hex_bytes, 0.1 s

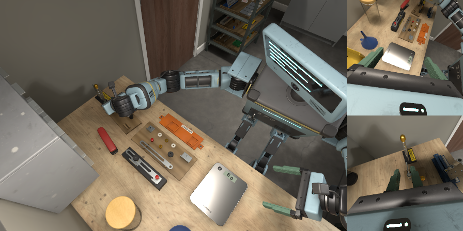R -304 770 578, -54 61 58, 73 0 68, 28. L 300 614 145, -67 64 37, 49 0 87, 110. Base. Camera 917, 0 84 54, 100 0 0

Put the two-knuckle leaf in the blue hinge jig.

7F580C858800800800BDA800800800800800800000800800800
